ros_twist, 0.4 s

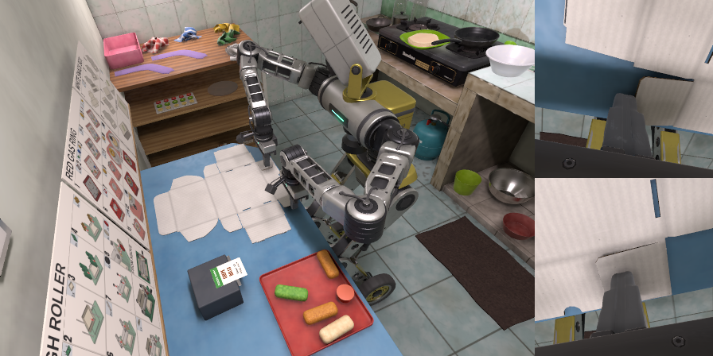R 327 -136 22, 0 -1 -100, 1 -100 1, 0. L 325 116 34, 0 -4 -100, 1 -100 4, 0. Base. Camera 598 783 832, -20 -70 -68, -93 36 -9

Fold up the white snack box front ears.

right_twist: {linear: {x: 0.000, y: 0.000, z: 0.000}, angular: {x: 0.00, y: 0.00, z: 0.00}}
right_gripper: {position: 0.000}
left_twist: {linear: {x: 0.000, y: -0.052, z: 0.053}, angular: {x: -0.68, y: -0.01, z: 0.01}}
left_gripper: {position: 0.000}
cmd_vel: {linear: {x: 0.000, y: 0.000}, angular: {z: 0.000}}
